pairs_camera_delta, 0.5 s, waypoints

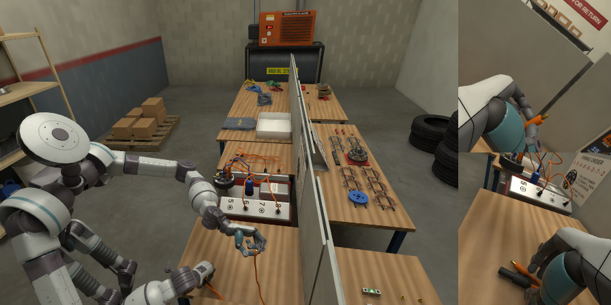R -120 601 1139, -1 80 60, 62 -47 63, 27, tips 22 35 153, 34 82 154, 9 82 154. L 107 422 994, 33 74 -59, -94 21 -27, 0, tips 24 -48 132, 26 -76 135, 9 -56 79. Base. Camera 1148, -4 -85 -52

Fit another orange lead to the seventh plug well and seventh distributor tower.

R: position x=-12 y=+22 z=+21 rotation rx=+0.1 ry=+0.0 rz=+0.3 grip=+3 thumb thumb_x=-1 thumb_y=-3 thumb_z=+1 index index_x=+0 index_y=+1 index_z=+0 middle middle_x=+0 middle_y=+1 middle_z=+0 | L: position x=+1 y=+0 z=+1 rotation rx=+0.1 ry=-0.1 rz=+0.0 grip=+1 thumb thumb_x=+2 thumb_y=-10 thumb_z=-5 index index_x=+2 index_y=+11 index_z=-6 middle middle_x=+0 middle_y=+0 middle_z=+0 | base forward=+0 left=+0 turn_left=+0.0
